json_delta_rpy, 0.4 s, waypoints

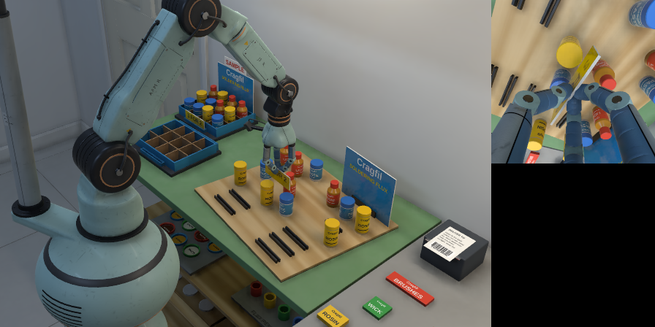R 427 -218 140, 1 -1 -100, 89 -45 1, 0, tips 0 -9 147, 6 5 146, -6 5 146. Base. Camera -823 -794 1064, 73 40 -55, 48 -88 0

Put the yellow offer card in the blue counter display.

{"arm": {"position": {"x": 9.5, "y": 144.5, "z": 0.0}, "rotation": {"roll": 0.6, "pitch": 0.2, "yaw": 2.1}, "thumb": {"thumb_x": 0.0, "thumb_y": 13.1, "thumb_z": -7.5}, "index": {"index_x": -9.0, "index_y": -11.0, "index_z": -7.0}, "middle": {"middle_x": 10.2, "middle_y": -10.7, "middle_z": -8.0}}, "base": {"forward": 0.0, "left": -0.1, "turn_left": 0.0}}
